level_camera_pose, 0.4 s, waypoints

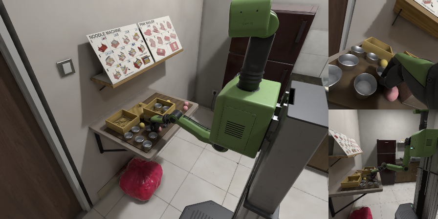R -82 793 910, -30 95 6, -73 -27 62, 0, tips 15 41 124, 17 53 125, 6 44 69, -10 40 60. Base. Camera 828, 0 57 82, 100 1 0
R480698477470595506427473562000t500500500i500500500m500500500r500500500 B500500500

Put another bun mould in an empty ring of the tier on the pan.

R479691477468595507427471562000t503521491i504479490m500500496r500501496
